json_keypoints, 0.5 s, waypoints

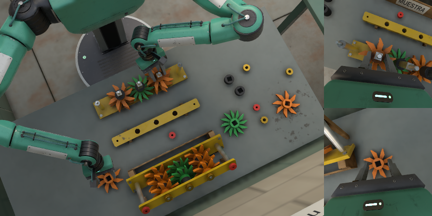R 686 -282 62, 50 -4 -86, -9 -100 -1, 57. L 398 92 115, 50 9 -86, 17 -99 -1, 40. Base. Camera 712 -60 1367, -14 8 -99, 43 90 1
{"right": {"points": [625.5, -276.9, 165.9, 689.2, -243.5, 62.4, 682.1, -320.3, 62.0]}, "left": {"points": [337.5, 80.6, 218.1, 402.7, 61.9, 114.6, 392.6, 121.3, 115.1]}, "base": [0.0, 0.0, 0.000]}

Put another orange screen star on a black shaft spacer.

{"right": {"points": [625.3, -277.1, 166.0, 689.0, -243.6, 62.5, 681.9, -320.5, 62.1]}, "left": {"points": [337.4, 81.2, 193.8, 403.9, 55.2, 90.3, 391.2, 129.3, 90.9]}, "base": [-0.1, 0.0, 0.000]}
